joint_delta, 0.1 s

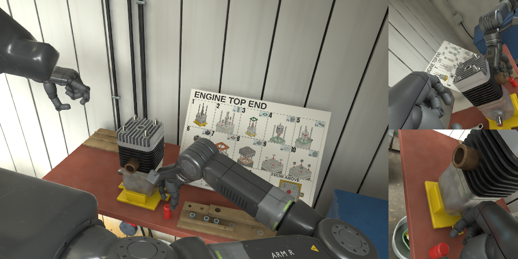R joints 76 55 -71 127 69 -64 21, 420 -118 62, -5 0 -100, 64 77 -3, 19, tips 15 23 124, 15 69 125, 7 44 72, -10 40 66, -22 39 58. L joints 110 66 -84 108 131 -53 -36, 469 163 262, 11 -36 -93, -29 88 -38, 17, tips 17 -24 106, 17 -69 108, 6 -43 74, -10 -41 66, -22 -39 60. Torso joints 185. Base. Camera -108 -326 633, 82 23 -52, 30 -95 5

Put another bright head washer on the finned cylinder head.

R507501506502511493500500t500500500i500500500m500500500r500500500l501500502 L500500500500500500500501t500500500i500500500m500500500r500500500l500500500 B500500500
